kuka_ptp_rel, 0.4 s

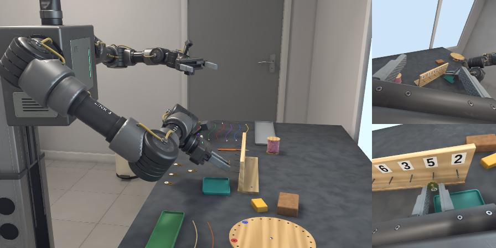R joints 53 11 -75 100 -65 -92 -40, 583 -40 58, 84 -5 -54, -5 -100 3, 21. L joints 17 78 -17 116 -15 25 -104, 522 332 327, 55 -83 -7, -83 -55 -2, 110. Torso joints 778. Camera 461 -1161 515, 0 96 -27, 100 0 0

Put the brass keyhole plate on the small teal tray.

R: PTP_REL {A1 9.40, A2 3.61, A3 -11.73, A4 7.60, A5 -2.34, A6 9.57, A7 0.53}
R: GRIP(16.2)
L: PTP_REL {A1 0.07, A2 -0.03, A3 -0.01, A4 0.01, A5 -0.06, A6 -0.03, A7 0.01}
